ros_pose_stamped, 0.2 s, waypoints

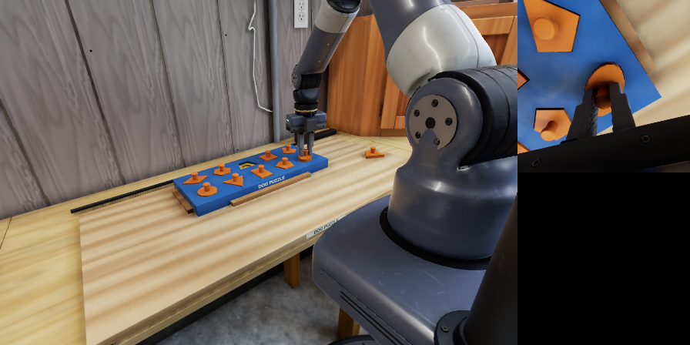R 512 -138 69, 0 0 -100, -33 -95 0, 17. Base. Camera -75 392 372, 78 -47 -42, -54 -84 -6
pose: {position: {x: 0.5124, y: -0.1378, z: 0.0693}, orientation: {x: -0.986, y: 0.165, z: -0.002, w: 0.001}}
gripper: {position: 0.0166}
base: {forward: 0.0000, left: 0.0000, turn_left: 0.000}

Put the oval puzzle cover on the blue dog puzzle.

pose: {position: {x: 0.5123, y: -0.1382, z: 0.0636}, orientation: {x: -0.986, y: 0.165, z: -0.002, w: 0.002}}
gripper: {position: 0.0127}
base: {forward: 0.0002, left: -0.0001, turn_left: 0.000}
